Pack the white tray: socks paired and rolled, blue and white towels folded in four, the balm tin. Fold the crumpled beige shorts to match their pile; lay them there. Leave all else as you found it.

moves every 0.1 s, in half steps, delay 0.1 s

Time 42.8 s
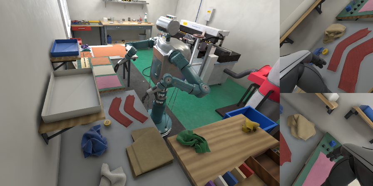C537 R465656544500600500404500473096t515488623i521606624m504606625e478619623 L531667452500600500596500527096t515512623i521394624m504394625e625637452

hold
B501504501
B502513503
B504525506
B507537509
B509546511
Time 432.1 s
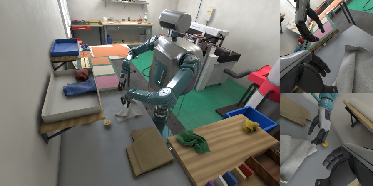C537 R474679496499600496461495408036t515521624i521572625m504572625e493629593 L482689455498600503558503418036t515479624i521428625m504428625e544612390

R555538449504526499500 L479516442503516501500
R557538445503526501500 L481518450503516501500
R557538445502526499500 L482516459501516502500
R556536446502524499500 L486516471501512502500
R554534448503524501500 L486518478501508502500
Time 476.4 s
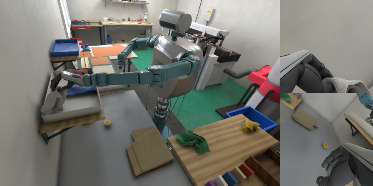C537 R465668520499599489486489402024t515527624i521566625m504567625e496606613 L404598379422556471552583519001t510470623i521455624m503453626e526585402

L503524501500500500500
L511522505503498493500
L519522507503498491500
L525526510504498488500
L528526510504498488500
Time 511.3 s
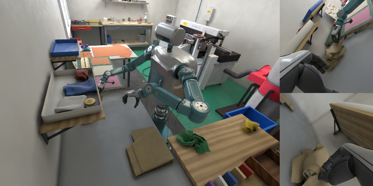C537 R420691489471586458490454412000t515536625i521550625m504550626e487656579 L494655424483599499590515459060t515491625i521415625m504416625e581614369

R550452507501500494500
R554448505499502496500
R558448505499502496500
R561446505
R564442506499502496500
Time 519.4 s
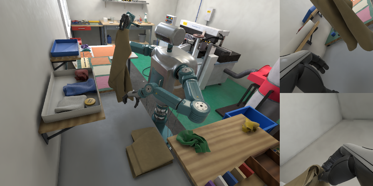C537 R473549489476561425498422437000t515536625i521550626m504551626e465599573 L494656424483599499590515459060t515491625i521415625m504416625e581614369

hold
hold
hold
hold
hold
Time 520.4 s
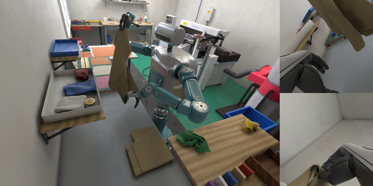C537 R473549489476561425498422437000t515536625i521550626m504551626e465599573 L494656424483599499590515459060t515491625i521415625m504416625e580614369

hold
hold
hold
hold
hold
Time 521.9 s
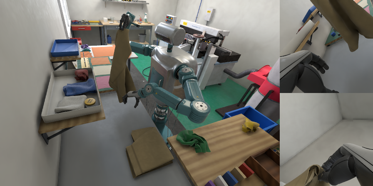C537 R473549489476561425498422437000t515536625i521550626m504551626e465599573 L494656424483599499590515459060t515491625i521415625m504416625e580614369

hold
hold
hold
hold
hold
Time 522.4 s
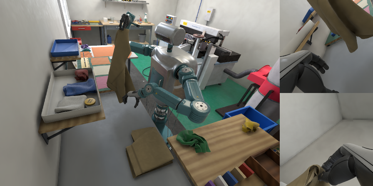C537 R473549489476561425498422437000t515536625i521550626m504551626e465599573 L494656424483599499590515459060t515491625i521415625m504416625e580614369

hold
hold
hold
hold
hold
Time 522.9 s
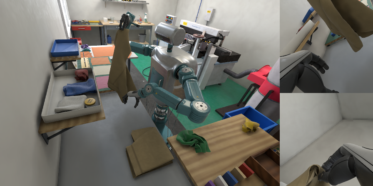C537 R473549489476561425498422437000t515536625i521550626m504551626e465599573 L494656424483599499590515459060t515491625i521415625m504416625e580614369

hold
hold
hold
hold
hold
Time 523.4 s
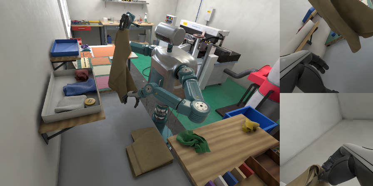C537 R473549489476561425498422437000t515536625i521550626m504551626e465599573 L494656424483599499590515459060t515491625i521415625m504416625e580614369

hold
hold
hold
hold
hold
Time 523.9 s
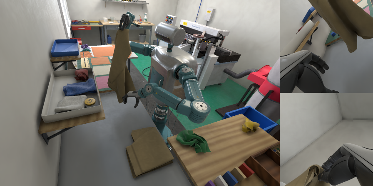C537 R473549489476561425498422437000t515536625i521550626m504551626e465599573 L494656424483599499590515459060t515491625i521415625m504416625e580614369

hold
hold
hold
hold
hold
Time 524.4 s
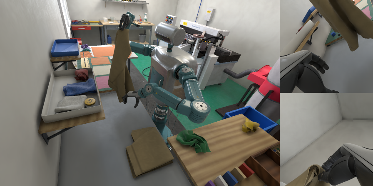C537 R473549489476561425498422437000t515536625i521550626m504551626e465599573 L494656424483599499590515459060t515491625i521415625m504416625e580614369

hold
hold
hold
hold
hold
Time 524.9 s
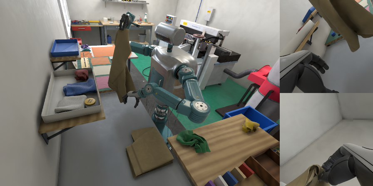C537 R473549489476561425498422437000t515536625i521550626m504551626e465599573 L494656424483599499590515459060t515491625i521415625m504416625e580614369

hold
hold
hold
hold
hold
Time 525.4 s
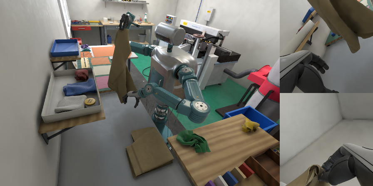C537 R473549489476561425498422437000t515536625i521550626m504551626e465599573 L494656424483599499590515459060t515491625i521415625m504416625e580614369

hold
hold
hold
hold
hold
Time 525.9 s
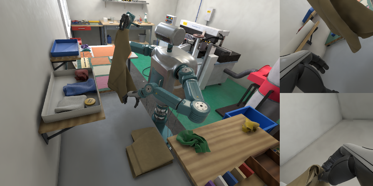C537 R473549489476561425498422437000t515536625i521550626m504551626e465599573 L494656424483599499590515459060t515491625i521415625m504416625e580614369

hold
hold
hold
hold
hold
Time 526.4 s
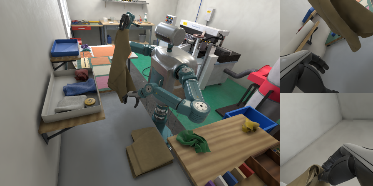C537 R473549489476561425498422437000t515536625i521550626m504551626e465599573 L494656424483599499590515459060t515491625i521415625m504416625e580614369

hold
hold
hold
hold
hold
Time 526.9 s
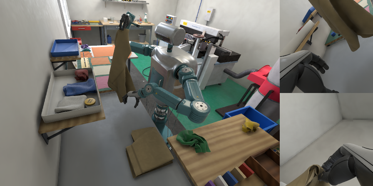C537 R473549489476561425498422437000t515536625i521550626m504551626e465599573 L494656424483599499590515459060t515491625i521415625m504416625e580614369

hold
hold
hold
hold
hold
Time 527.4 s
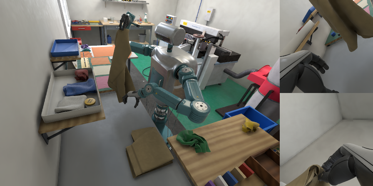C537 R473549489476561425498422437000t515536625i521550626m504551626e465599573 L494656424483599499590515459060t515491625i521415625m504416625e580614369

hold
hold
hold
hold
hold
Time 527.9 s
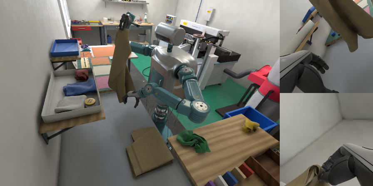C537 R473549489476561425498422437000t515536625i521550626m504551626e465599573 L494656424483599499590515459060t515491625i521415625m504416625e580614369

hold
hold
hold
hold
hold
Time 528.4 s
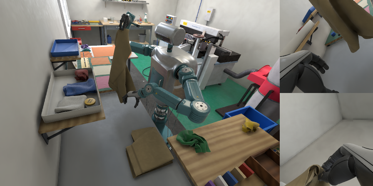C537 R473549489476561425498422437000t515536625i521550626m504551626e465599573 L494656424483599499590515459060t515491625i521415625m504416625e580614369

hold
hold
hold
hold
hold
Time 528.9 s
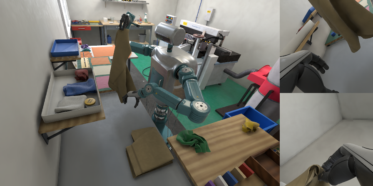C537 R473549489476561425498422437000t515536625i521550626m504551626e465599573 L494656424483599499590515459060t515491625i521415625m504416625e580614369

hold
hold
hold
hold
hold
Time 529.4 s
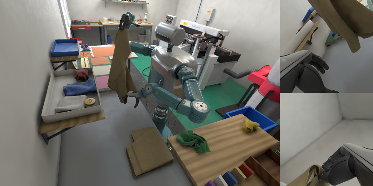C537 R473549489476561425498422437000t515536625i521550626m504551626e465599573 L494656424483599499590515459060t515491625i521415625m504416625e580614369

hold
hold
hold
hold
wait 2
R501498502502498503500 L498498501504498499500t500503500i500498500m500497500
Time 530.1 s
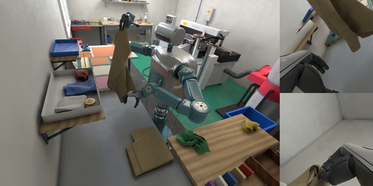C537 R473549489476561425498422437000t515536625i521550626m504551626e465599573 L494656424483599499590515459060t515491625i521415625m504416625e580614369

R501498502502496506500 L496498501509498499500t500505500i500495500m500495500
R501498502500494507500 L494498499512498497500m500495500
R501500502500494507500 L494496499517496496500
R501498502501494509500 L494496499518496495500
R501498502502492511500 L494496499519496497500
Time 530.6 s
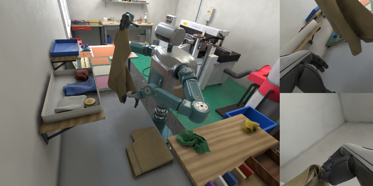C537 R473549489475561425506423436000t515536625i521550626m504551626e465600573 L493655424486598510591517463069t515495625i521411625m504411625e581614369

R502498503502492511500 L493496500521496496500
R502500503502492511500 L493496500521496496500
R502500503503490512500 L491496501523496495500
R499500503503490512500 L493496500524496493500
R499498503503490512500 L492494498524496493500
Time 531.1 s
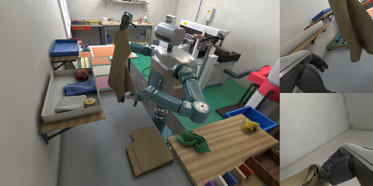C537 R473549490475560424519426435000t515536625i521550626m504551626e465600572 L491654425490595530594519471070t515495625i521411625m504411625e582615369

R502498503503490512500 L492494498526494495500
R502498503503490512500 L491496501527494494500
R502500503503488515500 L491498501529494493500
R502500503503488515500 L490496499529494493500
R501500502504488514500 L490496499529494493500
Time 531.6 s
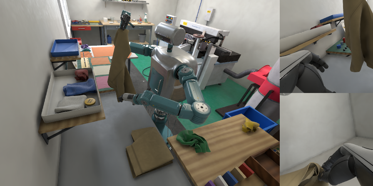C537 R474549491475559423535431436000t515536625i521550626m504551626e464601570 L488652425493585552596520481070t515495625i521411625m504411625e582617369

R502498503505488516500 L491496501527494494500
R502498503504488517500 L491498501529494493500
R502498503503488515500 L491498501529494493500
R501500504503488515500 L490496499529496493500
R501500504504488517500 L491498501529496493500
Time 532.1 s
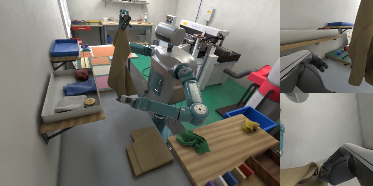C537 R474549491476558422551440439000t515536625i521550626m504551626e464600567 L486650426495569573598517490070t515495625i521411625m504411625e581621370

R502500503504488517500 L491498501529494493500
R504498502504488517500 L491498501527494494500
R502498503505488516500 L491496501527494494500
R501498504504486517500 L492498503527494494500
R501500504504486517500 L494498502527494494500
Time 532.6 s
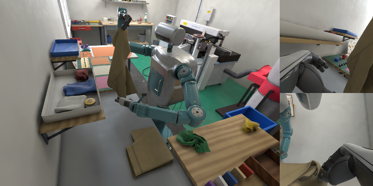C537 R475548492476558422566451444000t515536625i521550626m504551626e464598564 L483649427494548588599513500070t515495625i521411625m504411625e580626371

R502500503504488517500 L494500502526496492500
R502500503504488517500 L492500503524496493500
R502498503503488515500 L492498503523496495500
R502498503504488514500 L494498502523494495500
R502498503505488516500 L495498503521496496500e502530511
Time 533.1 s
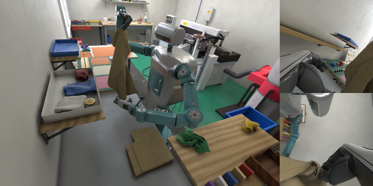C537 R475549493477557421579463450000t515536625i521550626m504551626e464595561 L481647428492528596600506506070t515495625i521411625m504411625e580632373

R501500502504488517500 L495500503519496497500
R501500502503488515500 L494500502518496495500e502530513
R501500504503488515500 L496498501517496496500
R502498503503488515500 L497500502514498496500
R502498503504490514500 L497500502512498497500e499520510
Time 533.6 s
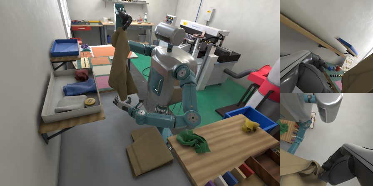C537 R475549494478556420588476459000t516536625i521550626m504551626e464592558 L480647429490512599600501510070t515495625i521411625m504411625e580638376

R502498503504490514500
R502500503503490515500
R501500502502490513500
R501500502503490512500
R501498502503490512500
